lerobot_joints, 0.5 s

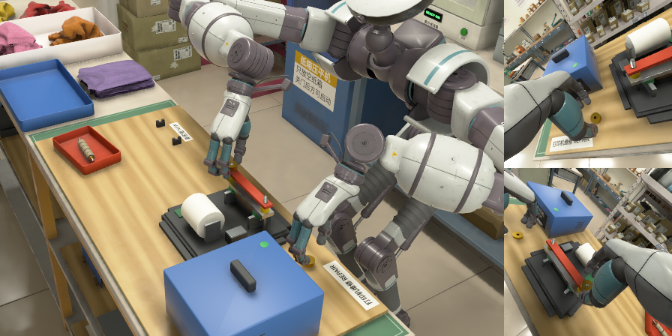R joints 141 32 -90 116 72 -73 63, 679 76 986, 0 -1 -100, 89 45 -1, 44, tips 21 24 153, 30 88 155, 6 89 154. L joints 117 78 -71 132 61 -83 67, 635 346 919, 1 0 -100, -97 -23 -1, 50, tips 21 -23 153, 30 -93 154, 5 -94 154. Torso joints 276. Base. Camera 1303 1100 1815, -46 -68 -57, -84 54 3
{"right_j1.pos": 140.9, "right_j2.pos": 31.5, "right_j3.pos": -90.2, "right_j4.pos": 116.4, "right_j5.pos": 72.2, "right_j6.pos": -72.8, "right_j7.pos": 63.0, "right_grip.pos": 37, "right_thumb_x.pos": 20.5, "right_thumb_y.pos": 24.3, "right_thumb_z.pos": 153.5, "right_index_x.pos": 30.0, "right_index_y.pos": 88.3, "right_index_z.pos": 154.7, "right_middle_x.pos": 5.8, "right_middle_y.pos": 88.9, "right_middle_z.pos": 154.1, "left_j1.pos": 116.8, "left_j2.pos": 78.0, "left_j3.pos": -71.1, "left_j4.pos": 132.2, "left_j5.pos": 60.6, "left_j6.pos": -83.5, "left_j7.pos": 66.9, "left_grip.pos": 42, "left_thumb_x.pos": 21.3, "left_thumb_y.pos": -22.6, "left_thumb_z.pos": 153.0, "left_index_x.pos": 29.6, "left_index_y.pos": -93.1, "left_index_z.pos": 154.4, "left_middle_x.pos": 5.5, "left_middle_y.pos": -93.8, "left_middle_z.pos": 154.2, "t1.pos": 276.4, "forward.pos": 0.0, "left.pos": 0.0, "turn_left.pos": 0.0}

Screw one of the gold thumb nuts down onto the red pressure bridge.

{"right_j1.pos": 140.9, "right_j2.pos": 31.5, "right_j3.pos": -90.2, "right_j4.pos": 116.3, "right_j5.pos": 72.4, "right_j6.pos": -72.8, "right_j7.pos": 62.9, "right_grip.pos": 34, "right_thumb_x.pos": 23.0, "right_thumb_y.pos": 27.1, "right_thumb_z.pos": 153.5, "right_index_x.pos": 30.2, "right_index_y.pos": 89.0, "right_index_z.pos": 154.7, "right_middle_x.pos": 5.8, "right_middle_y.pos": 88.7, "right_middle_z.pos": 154.0, "left_j1.pos": 115.9, "left_j2.pos": 78.0, "left_j3.pos": -71.4, "left_j4.pos": 132.4, "left_j5.pos": 59.6, "left_j6.pos": -82.8, "left_j7.pos": 67.4, "left_grip.pos": 42, "left_thumb_x.pos": 21.2, "left_thumb_y.pos": -22.1, "left_thumb_z.pos": 153.1, "left_index_x.pos": 29.6, "left_index_y.pos": -93.5, "left_index_z.pos": 154.4, "left_middle_x.pos": 5.5, "left_middle_y.pos": -94.0, "left_middle_z.pos": 154.2, "t1.pos": 276.4, "forward.pos": 0.1, "left.pos": -0.2, "turn_left.pos": 0.0}
